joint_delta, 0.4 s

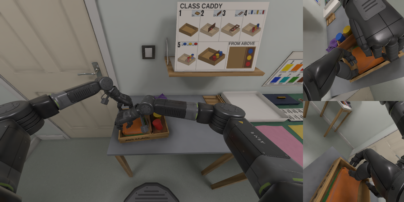R joints 74 12 -88 89 84 -42 -29, 415 152 97, 13 18 -97, -13 98 16, 16, tips 15 31 124, 24 62 126, 6 62 125, -10 40 66, -21 39 60. L joints 81 39 -87 78 102 -65 -48, 525 167 98, -2 17 -99, -13 98 17, 16, tips 15 -31 124, 24 -63 125, 7 -62 125, -10 -40 66, -21 -39 60. Torso joints 296. Base. Head 0 42. Camera 96 2 610, 72 0 -70, 0 -100 0

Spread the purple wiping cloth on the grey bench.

R508508502512503489512505t500498500i500503500m500503500r500500500l500500500 L504504504500506492505510t500506500i500494500m500494500r500500500l500500500 B500500500
